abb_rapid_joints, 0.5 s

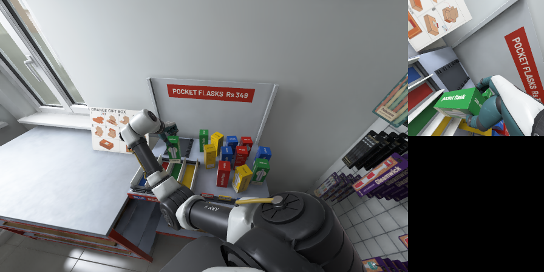R joints 41 -12 83 -48 -100 18, 545 -259 214, -21 -27 -94, 79 -62 0, 51, tips 14 14 124, 24 80 125, 6 80 125, -10 43 56, -22 41 51. Torso joints 422. Base. Head -40 40. Camera 60 -57 674, 58 -49 -65, -64 -77 0
MoveAbsJ [40.8,-11.7,83.2,-48.0,-100.2,18.3], vmax, fine, tool0;
g_MoveTo 51.0;
Set_thumb [14.3,13.6,124.0];
Set_index [23.7,79.6,125.2];
Set_middle [6.2,79.5,125.4];
Set_ring [-10.0,42.8,56.0];
Set_little [-21.7,41.5,51.4];
Set_torso [422.3];
Set_base [0.0,0.0,0.0];
Set_head [-40.0,40.2];

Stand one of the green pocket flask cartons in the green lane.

MoveAbsJ [42.8,-11.4,77.2,-50.7,-103.1,28.1], vmax, fine, tool0;
g_MoveTo 36.5;
Set_thumb [14.6,25.7,123.3];
Set_index [22.9,74.4,125.3];
Set_middle [6.0,73.2,124.3];
Set_ring [-10.1,43.0,55.7];
Set_little [-21.0,40.6,52.2];
Set_base [-0.2,-0.1,0.0];
Set_head [-39.8,40.1];
